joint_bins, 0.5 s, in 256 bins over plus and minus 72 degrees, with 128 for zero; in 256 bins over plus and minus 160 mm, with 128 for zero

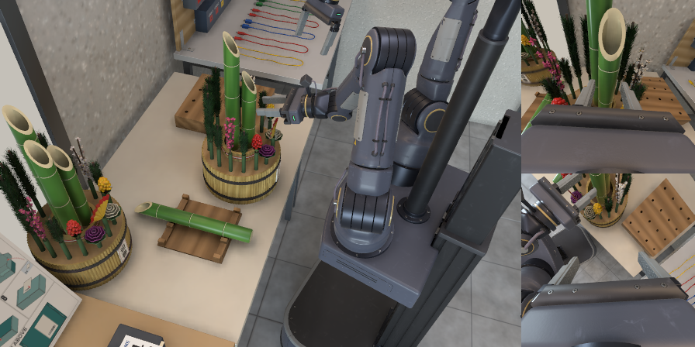R joints -45 7 -43 91 1 77 -65, 429 -206 422, 13 28 -95, 91 -41 0, 110. L joints -72 49 -22 120 -98 61 150, 462 -8 297, 93 24 -28, 25 -97 0, 47. Torso joints 525. Base. Camera -61 873 1142, 34 -58 -74, -84 -54 3

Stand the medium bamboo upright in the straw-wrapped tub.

128 128 128 128 128 128 128 255 127 83 133 144 158 122 85 109 128 128 128 128
